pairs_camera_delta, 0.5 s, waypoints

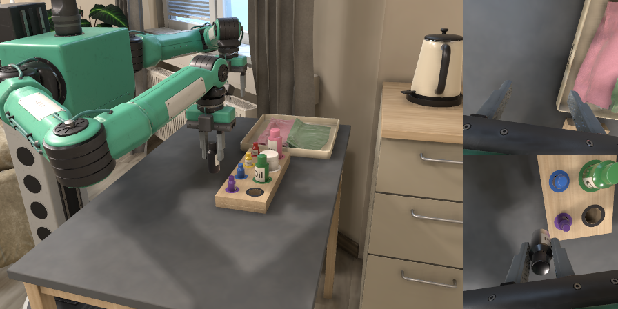R -47 -1 1052, 3 91 41, 95 10 -29, 29. L -5 -213 1440, 4 91 40, 95 9 -30, 79. Base. Camera 1355, -4 -91 -41

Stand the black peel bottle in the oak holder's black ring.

R: position x=+87 y=+12 z=-21 rotation rx=-0.2 ry=+0.1 rz=-0.2 grip=-6 | L: position x=+0 y=-1 z=+0 | base forward=+0 left=+0 turn_left=+0.0
